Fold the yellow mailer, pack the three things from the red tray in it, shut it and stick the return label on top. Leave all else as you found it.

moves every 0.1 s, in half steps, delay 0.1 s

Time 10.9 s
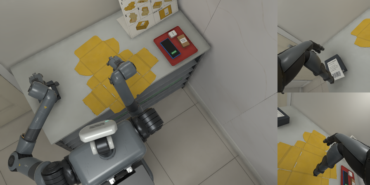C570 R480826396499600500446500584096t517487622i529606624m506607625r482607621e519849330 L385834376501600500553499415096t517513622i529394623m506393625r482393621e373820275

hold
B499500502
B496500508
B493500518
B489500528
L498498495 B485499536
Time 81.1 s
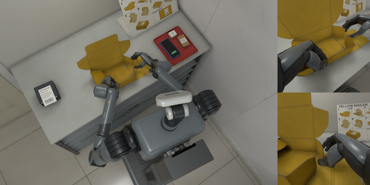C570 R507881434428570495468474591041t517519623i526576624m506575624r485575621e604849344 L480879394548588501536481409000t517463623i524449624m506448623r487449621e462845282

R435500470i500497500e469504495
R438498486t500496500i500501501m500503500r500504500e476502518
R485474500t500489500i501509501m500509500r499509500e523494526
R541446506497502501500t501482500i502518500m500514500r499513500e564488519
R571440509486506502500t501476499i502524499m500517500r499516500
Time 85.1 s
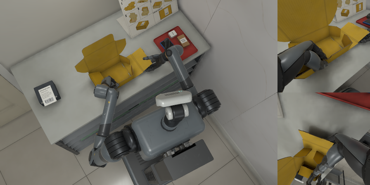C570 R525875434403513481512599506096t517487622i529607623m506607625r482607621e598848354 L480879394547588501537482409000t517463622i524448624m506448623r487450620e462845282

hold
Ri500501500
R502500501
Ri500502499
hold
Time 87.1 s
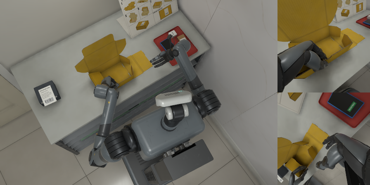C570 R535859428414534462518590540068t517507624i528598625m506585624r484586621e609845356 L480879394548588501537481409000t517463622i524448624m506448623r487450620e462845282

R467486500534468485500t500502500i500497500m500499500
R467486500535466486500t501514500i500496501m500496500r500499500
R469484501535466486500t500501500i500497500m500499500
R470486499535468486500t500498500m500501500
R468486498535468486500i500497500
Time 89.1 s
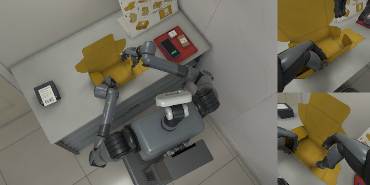C570 R498853422490597477424507564057t517510623i527584625m506584625r484584621e603829388 L480879394548588501537481409000t517463622i524448624m506448623r487450620e462845282

R458502491522454499500
R454502490521454499500
R450506488518454500500
R447508486515452500500
R445508485513452500500
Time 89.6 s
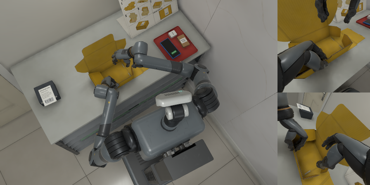C570 R486853420497600494404499528057t517510623i527584625m506584625r484584621e596825394 L480879394548588501537481409000t517463622i524448624m506448623r487450620e462845282

R441510485509450500500
R439514485506450501500
R435516483505450503500
R432518479504450502500
R425520476504452502500
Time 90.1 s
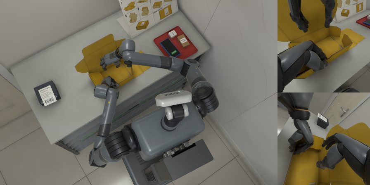C570 R470856415498600502402498482057t517510623i527584625m506584625r484584621e581819399 L480879394548588501537481409000t517463622i524448624m506448623r487450620e462845282

R419524471504454502500
R413528459504462502500
R417532455502472501500
R448522469502484501500
R482508492
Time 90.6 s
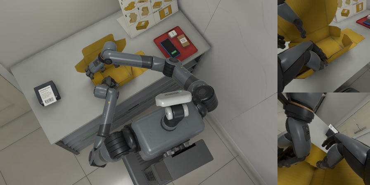C570 R449863406496600503416498446057t517510623i527584625m506584625r484584621e555812395 L480879394548588501537481409000t517463622i524448624m506448623r487450620e462845282

hold
hold
hold
hold
R499502502
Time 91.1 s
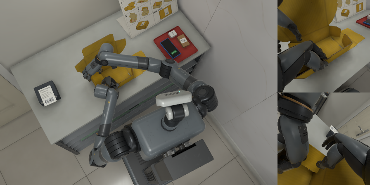C570 R447864404495600504417498444057t517510623i527584625m506584625r484584621e552811394 L480879394548588501537481409000t517463622i524448624m506448623r487450620e462845282

hold
R499502502
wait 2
R498522499501500498500t500502500i500498500m500498500r500498500
R498542499502500496500t500505500m500499500r500495500
R498548499t500502500m500498500r500498500
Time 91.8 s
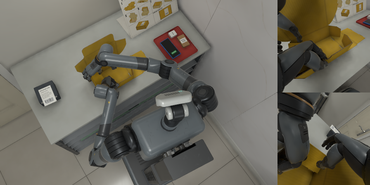C570 R446867404496600504417499444056t517511623i527583625m506583625r484583621e552811393 L480879394548588501537481409000t517463622i524448624m506448623r487450620e462845282

R500540500t500503500i500498500r500497500
R500534500499500502500t500512499i499493500m500495500
R501528503t500501500i500498500m500498500 Lt502474488m500509495r499500500
R499516502499500502500t500504500i500497500m500498500
R500506500t500495501i500501500
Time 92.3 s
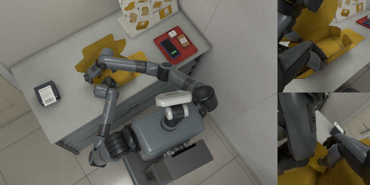C570 R446876404496600504417499445044t517519623i526578625m506579625r485579621e549814390 L480879394548588501537481409000t517463622i524448624m506448623r487450620e462845282

Rt500496500
Rt500495500
hold
hold
hold
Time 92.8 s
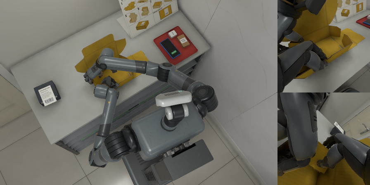C570 R446877404496600504417499444049t517513623i526579625m506579625r485579621e550814390 L480879394548588501537481409000t517463622i524448624m506448623r487450620e462845282

L501508498t502480492i499509496m500507496
Lt500493498i500503499m500502499
L500506500t500501500i500499500m500499500r500499500
Rt500501500 L500504500t500501500i500499500r500498500
L500502500t500501499i500498500m500498500r500497500
L500496500t500499499i500499500m500499500r500499500
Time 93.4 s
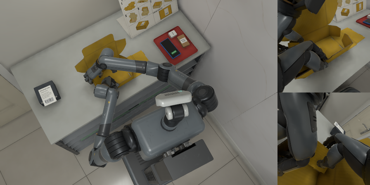C570 R446877404496600504417499444049t517513623i526579625m506579625r485579621e550814390 L480880394548588500537480409003t517466623i524446624m506447623r487449620e462845282

Rt500501500 L505472494t500501499i500496500m500496500r500496500
L509446486t500508500i501487500m500489500r499486501
Rt500501500 L507436475t500516501i502482500m500483501r498481501
L497440463501498498500t500518501i502481500m500481501r498479501
Rt500501500 L468456450506486487500t500519501i502482501m500481501
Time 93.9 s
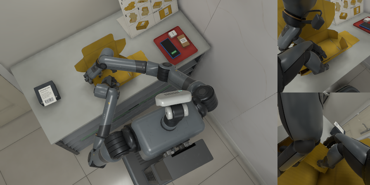C570 R446877404496600504417499445049t517514623i526579625m506579625r485579621e550814390 L481869390548588500537480409027t517476623i525432624m506433624r486433621e461844281

L439472441513472477500t500518500i502483500m500481500r499485500
Rt500501500 L427482439517464473500t500517500i502482500m500482500r499485501
L426488446518462471500t500517500i501486500m500481500r498481501
L429496458518464471500t500511500i501486500m500485500r499485499
L432502470518464471500t500507499r499488499
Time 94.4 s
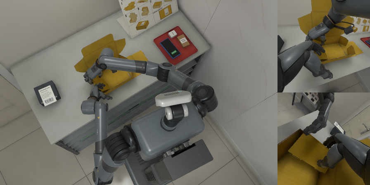C570 R446877404496600504417499444048t516514623i526579625m506579625r485579621e550814390 L465862376562574527557481420083t517504624i528405625m506404625r483407622e469841260

L432510479517464473500
Rt501501501 L433516487517462473500t500502500
L434518489516462470500
L436518495518464471500
Rt501501500 L440522510517464473500
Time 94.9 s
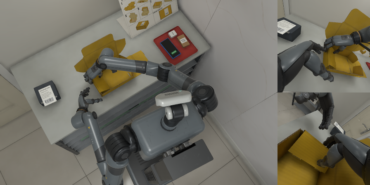C570 R446877404496600504417499444048t517515624i526579625m506579625r485579621e550814390 L447864373564549559575475439094t517509623i529398625m506398624r482398621e481841253

L442524526517462473500
L446528550517464473500e508522548
Rt500501499 L453530562516466475500e492520549
L473520545509478485500e493512534
Rt500500499
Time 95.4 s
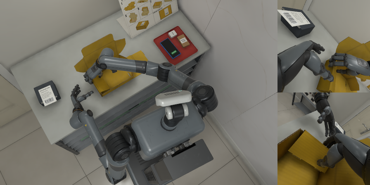C570 R446877404496600504417499444047t517515624i526579625m506579625r485579621e550814390 L432870384550524583584463460094t517508623i529398625m506398624r482398621e485845262

L500500500500498500500
hold
hold
hold
hold
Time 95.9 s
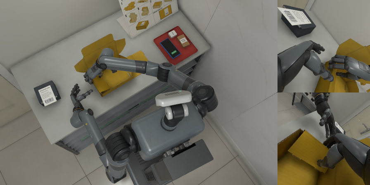C570 R446877404496600504417499444048t517515623i526579625m506579625r485579621e550814390 L432870385549523584584463461094t517508623i529398625m506398624r482398621e485846264

L500498500
Rt500500501
hold
Rt499501501
hold
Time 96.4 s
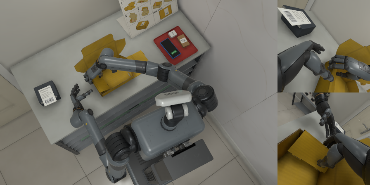C570 R446877404496600504417499444048t517515624i526579625m506579625r485579621e550814390 L432870385549523584584463461094t517508623i529398625m506398624r482398621e485846264

hold
R500500500 L513504519498494499500e507504510
L525510540496490498500e513508524
Rt500500499 L532512550496488500500e518510533
L531512552497490501500e513510533
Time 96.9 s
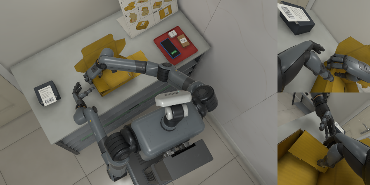C570 R446877404496600504417499445048t516515624i526579625m506579625r485579621e550814390 L435871390545524586586461466094t517508623i529398625m506398624r482398621e486847266

L525514551499498506500e491508529
L516516551503504512500e467504522
L506516538506506520500e461500513
L501516522508508526500
L500510509505506518500
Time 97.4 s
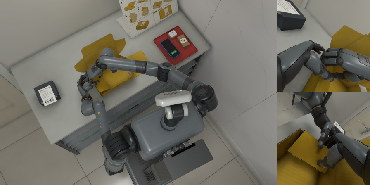C570 R446877404496600504417499445048t517515623i526579625m506579625r485579621e550814390 L439876402543528586589472465094t517508623i529398625m506398624r482398621e482848273

hold
hold
R500500500 Lt498499500
R500496500
R498474499 Lt497498500
R500448500
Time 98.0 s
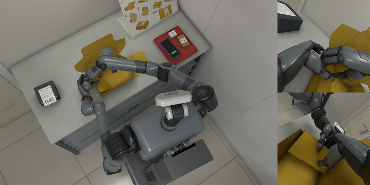C570 R446876404496600504417499444048t517515623i526579625m506579625r485579621e550814390 L439876403543529586590477462094t519509623i529398625m506398624r482398621e480848273

R514430502e530486530 Lt496499500
R531426505t500498501i500502500m500502500r500502500
R547432500
R557446487501500503500t500498500 L502504501502500501500t496499500
R555470462505500504500 L502504505504510497500
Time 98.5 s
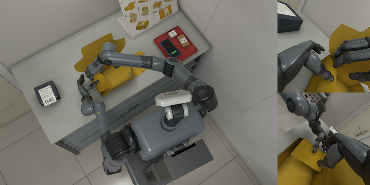C570 R452860404496600505417499445051t516513624i527580625m506581625r484580621e559812397 L439876403543529586590477462094t518509623i529398625m506398624r482398621e480848273

R547490438507500503500 L506506511503522495500
R540504424507500503500 L505508513501528494500
R535510419506500505500 L504508515501528494500
R532520422506500505500 L506508516503530495500
R522530429507500503500 L510506516502530496500t497497500
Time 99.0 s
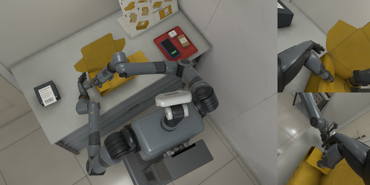C570 R464856388491599511417498445052t516513623i527581625m506581625r484581621e576820397 L441876405559525577580474446095t517510623i529398625m506398624r482398621e457840271

R502544448 L507508512499528497500t497496500
R484556464 L504508511499524497500
R480570482 L497508507500524500500e420396582
R486578496 L498508508500526500500t498496500
R494562504 L500506504497522501500t497494501r500501500
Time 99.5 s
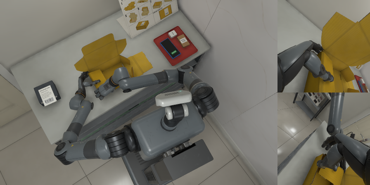C570 R465869376489598514417499445052t516513623i527581625m506581625r484581621e578827392 L444877409577522560564473428094t517509622i529398625m506398624r482397621e426813287

R498530504
L501506498500504500500
Rr500498500
R499500502500500500500r500497500 Li500502501
Lt496496501m500501500r500501500
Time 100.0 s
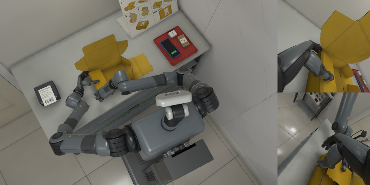C570 R464877376489598514417499445052t516513623i527581625m506581625r484583621e577829390 L444877409582522553557473423092t518506623i529397624m506398624r482397621e422806294

R497502505500502500500r500496500 L500506500501502503500t498491501m500506500
R494502508500504500500 L502504501502504505500t498492501i500501500
R490500511500506500500 L502504501504504506500m500506500
R489500515500508500500r500496500 L502502501505506509500t498493501i500503501m500502501
R491500515500508500500 L503502499505506509500t498482501i500508502m500504501r500503501
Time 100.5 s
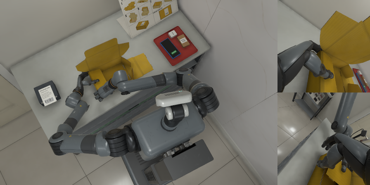C570 R463877377489598514416498446052t516513623i527581625m506581625r484582621e576829389 L444877409582524552557475422084t520502624i528400625m506403624r482397621e422806295

R491500514500506500500 L504502500505504509500t498470500i499514503m500507501r500505501
R490500511500506500500 L504500500505504509500t497469499i499515503m500508500
R490500511500506500500r500496500 L504500500507506510500t497473497i499516501m500510499
R493500510500506500500 Lt496482497i499514500
R496500509 L504506500t494494498i500507499m500504499
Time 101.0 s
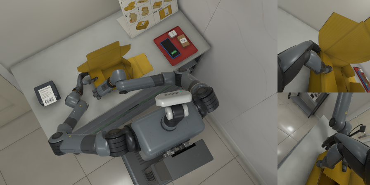C570 R461877379490598515413499451053t519511623i527581625m506581625r484580621e574829389 L444876409582528550556482419058t524482625i528407627m506408625r483402622e422806295

R497500507t497502500 L504506500503502504500t493503500i500499499m500503500r500501500
Rt496502500r500498499 Lt493508501i501496500m500502500r500500499
Rt496503500 Lt493510501i501495500m500501500
R497500505t496503500 Lt494510500
R497500507 L505506498t494512499i500498499m500499500r500501500
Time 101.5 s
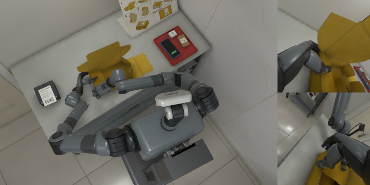C570 R460877380491598515412499452053t517512624i527581625m506581625r484581621e574829389 L444876410582529549555483418059t523484625i528408626m506408625r483402621e422806295

R495498511 L505508498t494514499m500498500r500503500
R496498514 L504508500t495513499i500499499r500504500
R496498514t498503500m500499500 Lt494511499m500499500
R496500514r500497500 L503508499t493510498i500500499
Lt492509498r500503501
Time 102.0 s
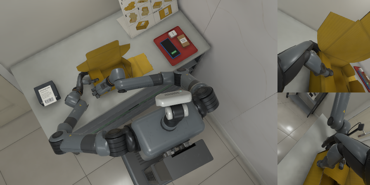C570 R459877382491598515412499452052t517513624i527581625m506582625r484581621e573828389 L444876410582529549555484418074t521497625i528406625m506406625r483404621e422806296

R498500508m500498500 L504508497
Lt491506498
Rr500496500 Lr500503500
Lt491505498
R497482505m500497499 Lt491505498r500503500
